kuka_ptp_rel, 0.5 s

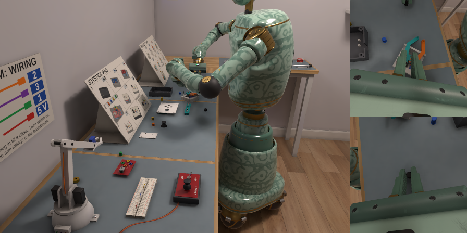R joints 69 81 -95 133 -101 39 -54, 327 -203 838, 9 64 -76, 99 -13 1, 11. L joints 64 36 -69 107 -102 78 -78, 388 12 886, -30 -67 -67, -91 41 0, 12. Torso joints 282. Base. Camera 416 1451 1372, 3 -90 -43, -100 -3 -1

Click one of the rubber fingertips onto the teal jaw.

R: PTP_REL {A1 7.19, A2 -19.32, A3 0.80, A4 1.55, A5 -12.64, A6 9.21, A7 18.13}
R: GRIP(0.0)
L: PTP_REL {A1 -3.02, A2 7.29, A3 2.49, A4 7.54, A5 -5.43, A6 -5.37, A7 13.39}
